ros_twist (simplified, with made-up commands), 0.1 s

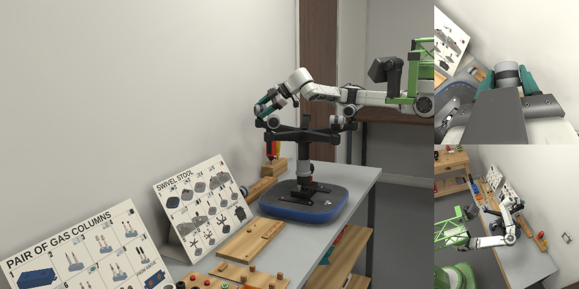R 975 224 424, 78 21 -59, 58 -61 54, 55. Base. Camera 181 1740 729, 55 -80 -25, -83 -55 -6

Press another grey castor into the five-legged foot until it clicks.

twist: {linear: {x: 0.009, y: -0.001, z: -0.029}, angular: {x: 0.00, y: 0.00, z: 0.00}}
gripper: {position: 0.045}
cmd_vel: {linear: {x: 0.000, y: 0.000}, angular: {z: 0.00}}
